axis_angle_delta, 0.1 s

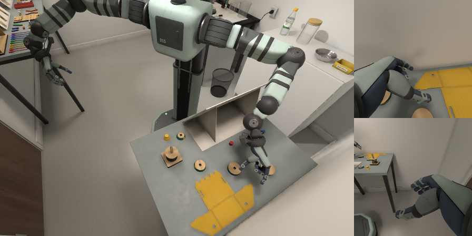R 476 -394 182, -37 60 -71, 86 51 -1, 63, tips 13 1 105, 17 77 106, 3 77 105, -11 77 103. L 438 558 92, 58 -8 -81, -14 -99 0, 48, tips 13 2 105, 12 -81 105, 5 -37 62, -9 -34 56. Base. Camera 767 410 701, -54 -30 -79, -51 86 2

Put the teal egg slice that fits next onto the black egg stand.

right position: 0.0 0.0 0.0; gripper: 6.4; thumb: 0.0 0.0 0.0; index: 0.0 0.0 0.0; middle: 0.0 0.1 0.0; ring: 0.0 0.0 0.0
left position: -4.4 1.8 -0.4; rotation: -0.02 0.12 0.99 15.2; gripper: 4.8; thumb: 0.0 0.0 0.0; index: 0.0 0.0 0.0; middle: 0.0 0.0 0.0; ring: 0.0 0.0 0.0
base: 0.0 0.0 0.0
